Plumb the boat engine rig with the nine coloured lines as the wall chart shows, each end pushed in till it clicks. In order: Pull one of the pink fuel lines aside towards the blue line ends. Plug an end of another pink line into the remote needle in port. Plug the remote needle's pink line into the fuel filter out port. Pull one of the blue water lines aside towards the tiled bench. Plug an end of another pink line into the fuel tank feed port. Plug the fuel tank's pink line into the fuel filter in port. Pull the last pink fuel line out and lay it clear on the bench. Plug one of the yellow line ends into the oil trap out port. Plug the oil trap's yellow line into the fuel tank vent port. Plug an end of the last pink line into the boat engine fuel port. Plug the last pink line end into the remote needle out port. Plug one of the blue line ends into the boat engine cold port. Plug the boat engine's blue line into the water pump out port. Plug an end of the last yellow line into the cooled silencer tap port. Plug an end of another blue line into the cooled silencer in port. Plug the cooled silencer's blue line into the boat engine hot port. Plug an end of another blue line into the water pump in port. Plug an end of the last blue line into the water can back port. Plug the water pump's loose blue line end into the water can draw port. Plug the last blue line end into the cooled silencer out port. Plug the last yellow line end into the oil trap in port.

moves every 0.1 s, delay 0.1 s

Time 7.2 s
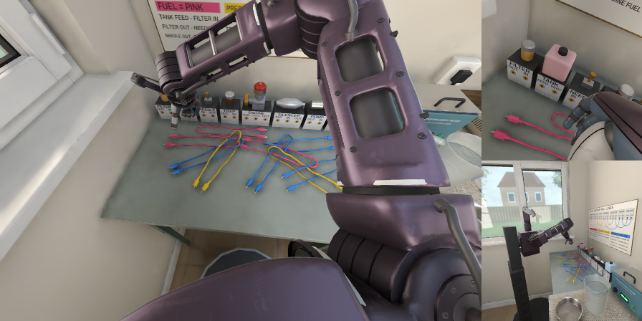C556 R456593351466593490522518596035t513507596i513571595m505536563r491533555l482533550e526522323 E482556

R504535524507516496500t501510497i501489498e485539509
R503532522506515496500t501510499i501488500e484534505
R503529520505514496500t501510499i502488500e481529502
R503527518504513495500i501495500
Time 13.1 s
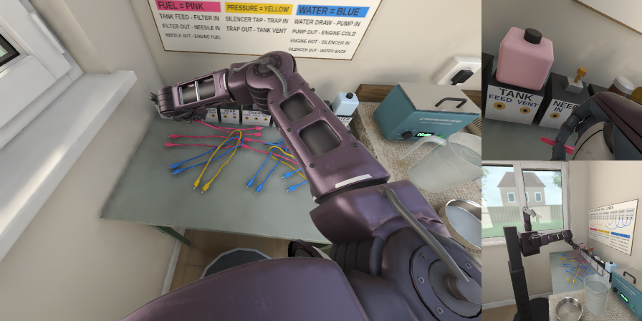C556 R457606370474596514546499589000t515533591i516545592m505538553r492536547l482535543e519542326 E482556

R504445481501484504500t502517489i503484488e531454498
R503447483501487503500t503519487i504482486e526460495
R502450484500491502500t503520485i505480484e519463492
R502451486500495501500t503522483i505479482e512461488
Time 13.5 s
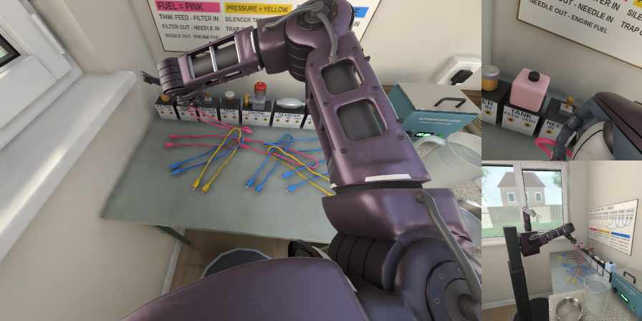C556 R458585363468594510529500596000t515533591i516545592m505538553r492536547l482535543e530525325 E482556

R502452486500498500500t503520485i505480484e508463486
R502453487t502516489i504484488m500500499l500501499e506463483
R502452487t501512493i502488492r499501499e505466483
R501452487i503488492e504466481
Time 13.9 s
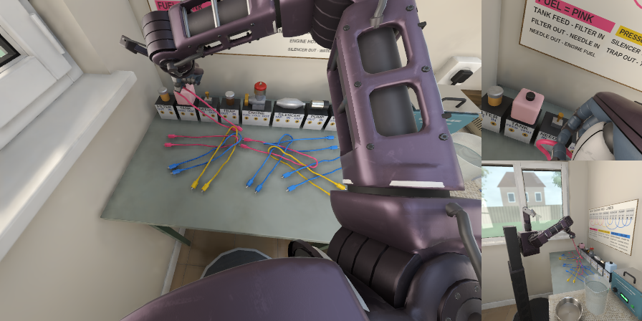C556 R459568359467594510527500596000t515533591i516545592m505538552r492536547l482535542e532514320 E482556

R501453487t501511494i502488493e504468480
R501456488r500499500l500500501e503471479
R501471492t502512493i503487492e502481485
R500488496t502515490i503485489m500500501r500500501
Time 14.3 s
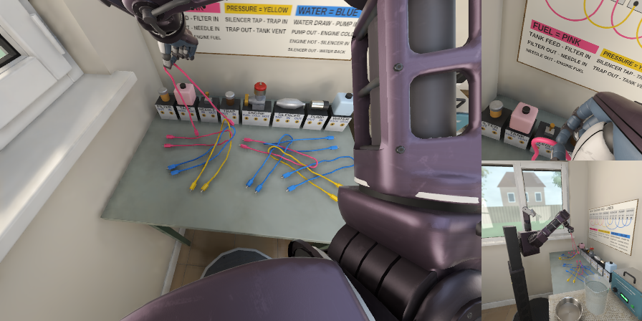C556 R460550355467594510527500596000t515532591i516545593m505538552r491536546l481536542e533499311 E482556

Rt502517489i503484488
Rt503519487i505482486
Rt503521485i505480484l501499500
Rt503523483i505479482
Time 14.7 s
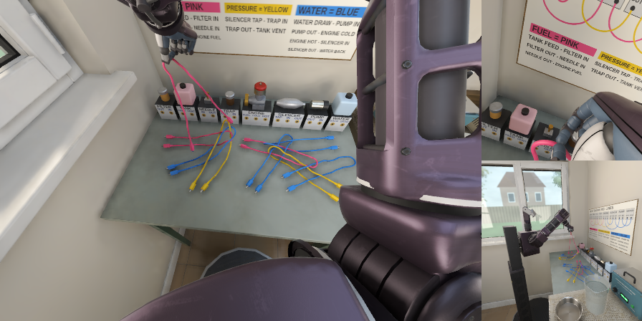C556 R460549355467594509527500596000t515533591i516545593m505538553r491537547l481536543e533499311 E482556

hold
R498499498
hold
hold
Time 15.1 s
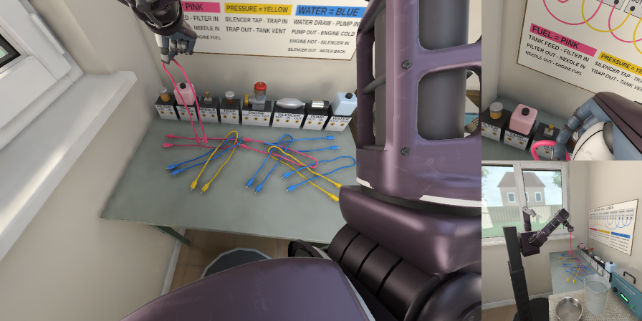C556 R460549355467594509527500596000t515533591i516545593m505538553r491537547l482535543e533499311 E482556

Ri506478481
Rt504522482
hold
R497500492500495501500
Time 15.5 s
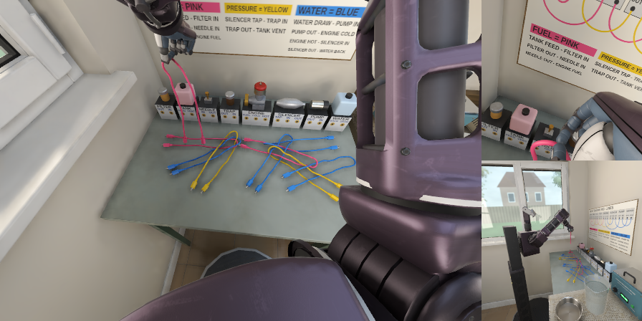C556 R460549355467594509527500596000t515533591i516545593m505538553r491537547l482535543e533499311 E482556

R491502474501484504500
R486503458501474508500
R483503450501468509500
R482503449499467509500
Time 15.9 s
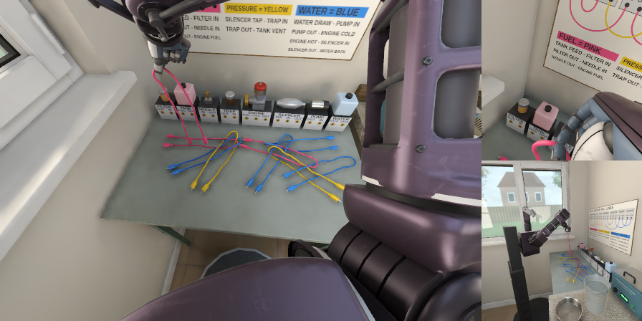C556 R455550341458591499498500600000t515533591i516545593m505538553r491537547l482535543e541500312 E482556

R482504450498467509500e518511506
R481504450497467509500
R481504450496467509500t504523482
R483507451495467508500
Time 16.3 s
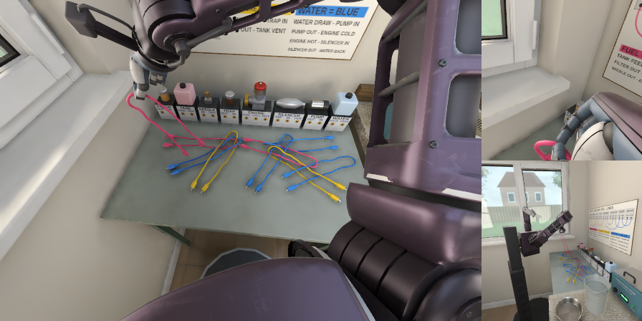C556 R448552321453585476454500589000t515533591i516545593m505538553r491537547l482535543e546505315 E482556

R491514454495468507500
R502523461495470505500
R517531472496476504500e518530512
R528537484498482502500
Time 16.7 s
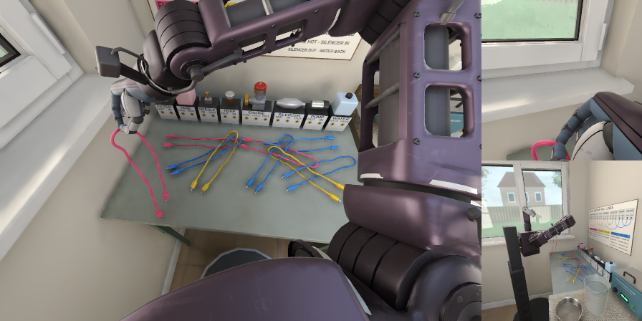C556 R449560305461580454423500564000t515533591i516545593m505538553r491537547l482535543e550516320 E482556

R534540491499487501500
R535541494500489500500t503520485i505481484r500500499
R535540495500490499500t502516489i504484488m500500499l500501499
R534539495500491499500t502512493i503488492e530529497
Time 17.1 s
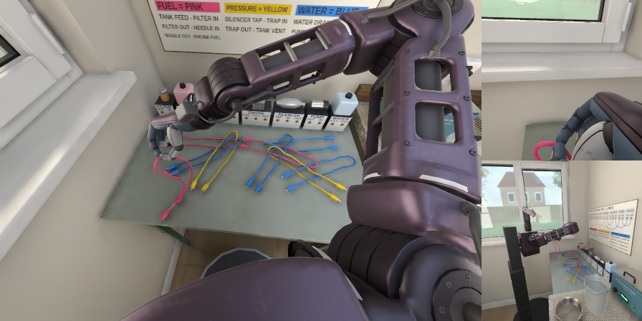C556 R463576302468579448414499551000t515533591i516545593m505538553r491536547l482535542e562529322 E482556

R533537495501492499500e529525494
R532535496503493499500e527522492
R530533496505494499500l500499501
R528530496506496499500
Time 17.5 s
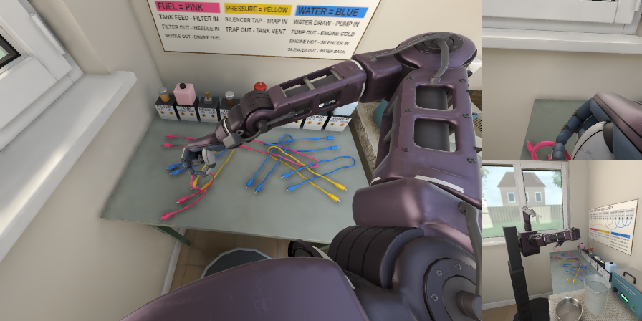C556 R476590301474581447410498543000t515533591i515545593m505538552r491537546l481536542e573539319 E482556

R527529496507498499500m500500501
R525527496508499498500
R524525496509499498500
R523523497509500499500
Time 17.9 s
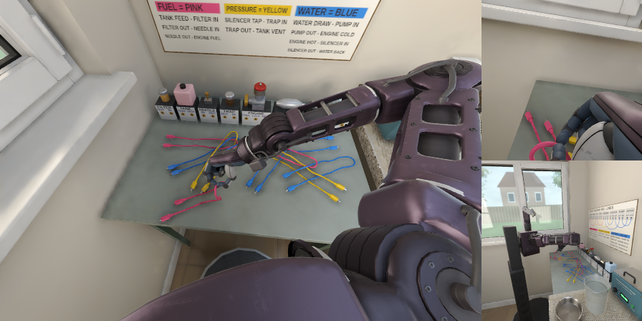C556 R487601300476586456409495540000t515533591i515545593m505538553r491537546l481535543e582545314 E482556

R523524497509500499500
R523524497509501499500
R523524497510501498500
R523523496510501498500
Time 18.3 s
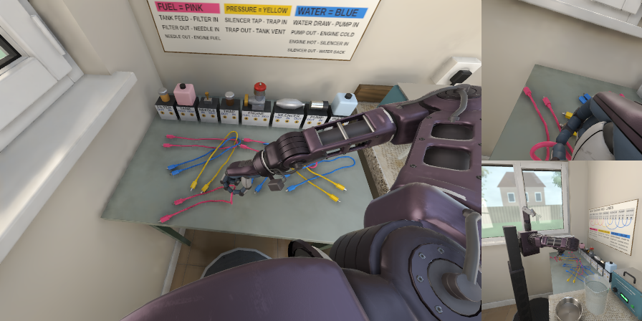C556 R496611299477592467409491540000t515533591i515545593m505538553r491537546l481535543e591551306 E482556

R523523496509501499500
R523524497509501499500
R523524497509501499500
R519520497508501499500
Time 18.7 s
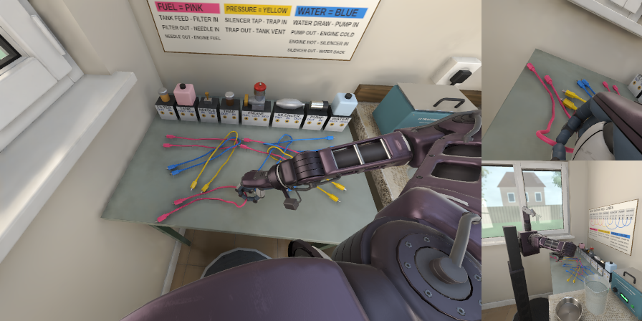C556 R506621299477595480409487540000t515533591i515545593m505538553r491537546l481535543e598556297 E482556

R511512498
hold
hold
hold
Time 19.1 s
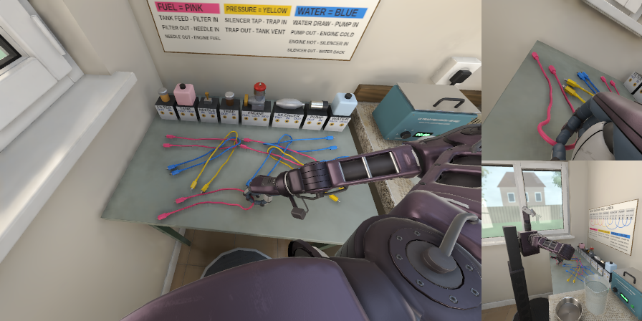C556 R509624298478596483409486540000t515533591i515545593m505538553r491537546l481535543e600557294 E482556

hold
hold
R499500500
R499500501
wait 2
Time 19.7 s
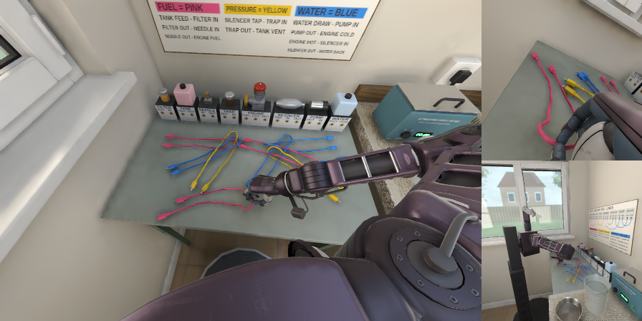C556 R509624299478596483409486540000t515533591i515545593m505538553r491537546l481535543e600557294 E482556

hold
Rt501512493i502489493
Rt501506501i500497503m500498505r500498502
Rt500488512i499516513m499502528r500494517l502495506
Rt498469514i500533513m498524547r499509545l503497527
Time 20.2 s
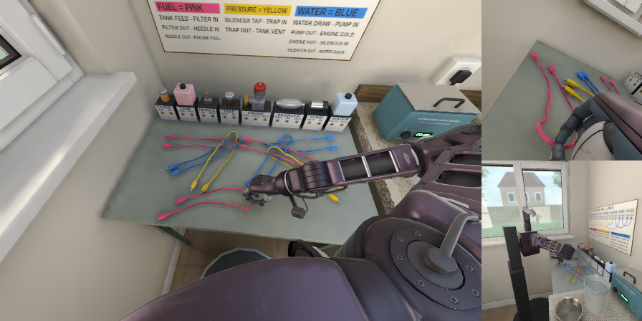C556 R509624299478596483409486540000t515532596i515548599m505535562r491533551l482533544e600557294 E482556

Rt496461508i501537506m497545543r497541553l499518545
Rt498470500i503526498m499545523r498555536l493552537
Rt500484497i502513497m500527505r499541510l493555514
Rm501514499l496536495
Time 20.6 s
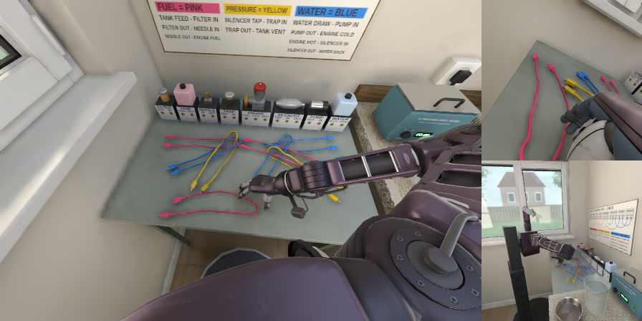C556 R509624299478596483409486540080t512492604i517587605m503582606r489580604l477575591e600557294 E482556

Rm500508499r500510498l500510496
R499496500498500498500l500505497
R498484501492500494500
R498473500485499490500
